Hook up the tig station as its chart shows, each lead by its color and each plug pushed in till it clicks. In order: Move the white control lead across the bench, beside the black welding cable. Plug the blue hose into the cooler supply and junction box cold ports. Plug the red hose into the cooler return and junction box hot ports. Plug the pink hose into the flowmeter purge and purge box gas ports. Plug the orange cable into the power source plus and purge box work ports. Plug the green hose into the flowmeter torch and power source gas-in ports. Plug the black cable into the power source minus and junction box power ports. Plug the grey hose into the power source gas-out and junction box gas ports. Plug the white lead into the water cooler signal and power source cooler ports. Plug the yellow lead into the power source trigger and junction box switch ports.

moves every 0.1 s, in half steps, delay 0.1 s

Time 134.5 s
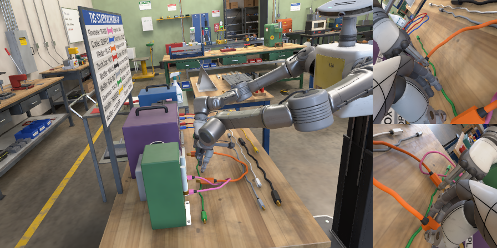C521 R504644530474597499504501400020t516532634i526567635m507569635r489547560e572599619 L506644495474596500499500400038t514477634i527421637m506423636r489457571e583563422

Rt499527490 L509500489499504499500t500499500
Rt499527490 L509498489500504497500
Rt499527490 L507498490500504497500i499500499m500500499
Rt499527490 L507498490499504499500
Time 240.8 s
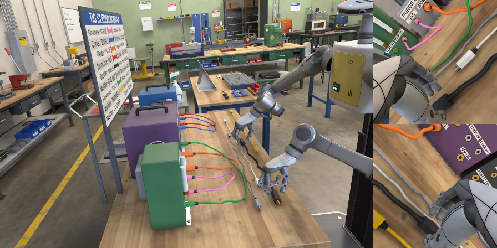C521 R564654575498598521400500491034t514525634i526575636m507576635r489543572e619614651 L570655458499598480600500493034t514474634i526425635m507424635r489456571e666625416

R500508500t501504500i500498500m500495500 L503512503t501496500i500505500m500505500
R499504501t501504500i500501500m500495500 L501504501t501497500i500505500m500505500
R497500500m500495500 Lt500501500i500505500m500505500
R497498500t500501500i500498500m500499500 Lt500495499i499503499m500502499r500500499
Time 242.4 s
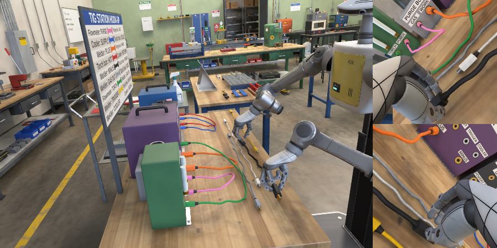C521 R563649575498598521400500490015t516535634i526567635m507565635r489543571e617612651 L570650458498598479600500492020t516468634i525432635m507432635r489455562e664623414

Rt501504500i500494500m500495500 Lt502474491r499498499
Rt501504500i500494500m500495500 Lt501474491
Ri500494500m500495500 Lt501474491
R501500501t501503500i500494499m500496500 Lt501474491
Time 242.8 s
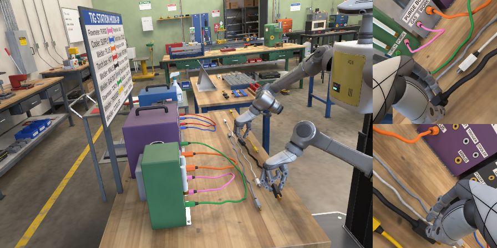C521 R563649575498598521400500490002t517541634i526559636m507558635r489543571e617612651 L570650458498598479600500492020t516468634i525432635m507432635r489453560e664623414

R501504501t501504500 Lt501474490
R503508500i500498500 Lt501474490
R504516502t500502499i499499500m500498499 Lt501474490
R504522502t500507497i498496498m499496498r500500499 Lt501474491
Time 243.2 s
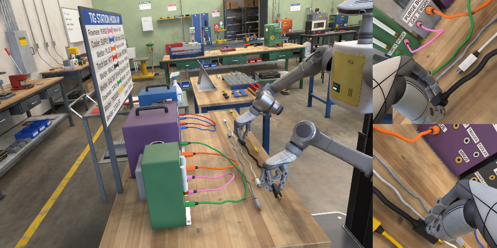C521 R563650575498598521400500491000t517544634i526555635m507555635r489543571e617613651 L570650458498598479600500492020t516468634i525432635m507432635r488453560e664623414

R501522501t499500499i500503500m500503500 Lt501474491
R503526503t498488500i502515501m500516501r500501500 Lt501474491
R506526503t497480501i502520502m500524501r500500501 Lt501474491
Rt497482500i501524502m500519500 Lt501474491
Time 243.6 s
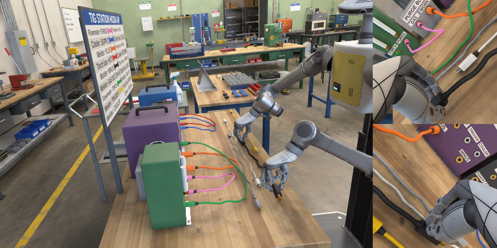C521 R563652574497598520400498491007t516537634i524555632m507565635r489544571e618614650 L571650458498598479600501492020t516468634i525432635m507432635r488453560e664623415

Ri501528504 Lt501474490
Ri501530504 Lt500474490
R501504504t500499500i501513501 Lt500474490
R503484503i500498500 Lt500474491
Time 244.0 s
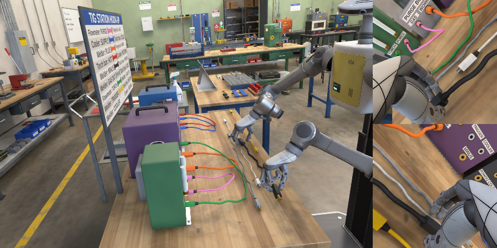C521 R563655575498598521400500491042t514523634i525583635m507579635r489543571e619615650 L570650458498598479600500492020t516468634i525432635m507432635r488453560e664623415

R504468504i500493500 Lt500474491
R503454506t500501500i500499500m500499500 Lt500474491
R499442517i500499500e484470512 Lt500474490
R498436527t500501500i500496500e487462521 Lt500474490
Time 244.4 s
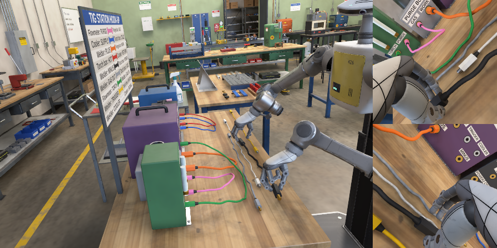C521 R563648576498598520400500490041t514523634i526582635m507578635r489543571e617611652 L570650458498598479600500492020t516468634i525432635m507432635r488453560e664623414

R501444527t500506499i500496500m500498499r500500499e491468520 Lt500474490
R501460521t500501500i500500501m500500501r500501500 Lt500474490
R501478513t500501500i500499500m500499500r500501500 Lt500474491i499513496
Rt500498501m500501501r500500501 Lt500474491
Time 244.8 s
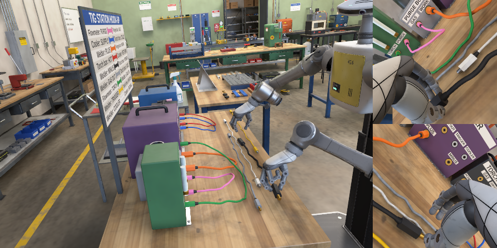C521 R563638581498598521400500490037t515526634i526580636m507577635r489544571e616606656 L570650458498598479600500492020t516468634i525432635m507432635r488453560e664623414

Lt500474491
Rt500499500m500501500 Lt500474491
R503502500i500499500m500499500 Lt500474490
R504514493500498500500 Lt500474490
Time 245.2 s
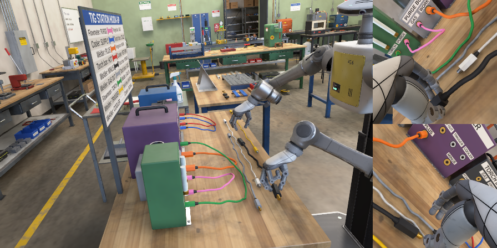C521 R563637581498598521400500490037t514524634i525578635m507578636r489543572e616606656 L570650458498598479600500492020t516468634i526432635m507432635r488453560e664623414

R505532485500496500500m500499500 Lt499474490
R506552475500494500500 Lt499474491
R508566471500494500500 Lt499474491
R508562479500494500500 Lt499474491
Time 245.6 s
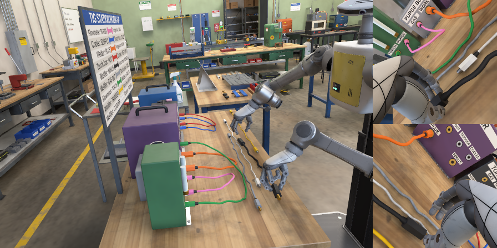C521 R563644577498598521401500488036t514524634i525577635m507577636r489543572e617610654 L570650458498598479600500492019t516468634i526432635m507432635r488453560e664623414

R506548489t500501500i500499500m500497499e510516493 Lt499474490
R503532497t501504500i500496500m500494499 Lt499474490
R500520500i500496500m500495500 Lt499474490
R499512501t501504500i500496500m500496500 Lt499474490
